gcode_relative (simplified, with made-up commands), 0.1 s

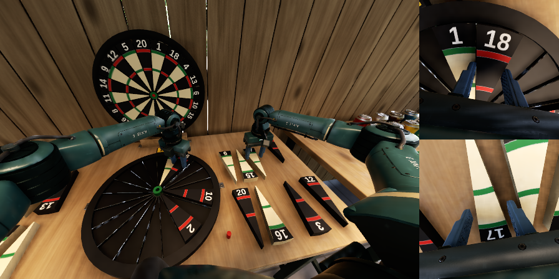R 494 -389 834, -1 0 -100, 17 99 -1, 57. L 549 -53 851, 5 -5 -100, -72 -70 0, 42. Base. Camera 112 -30 1273, 76 -28 -58, -34 -94 0

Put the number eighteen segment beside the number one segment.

T1 G91 G1 X0.0 Y0.0 Z-1.3 A0.0 B0.0 C0.0 S36.7
T2 G91 G1 X0.4 Y0.3 Z-1.3 A0.4 B0.4 C0.1 S51.6
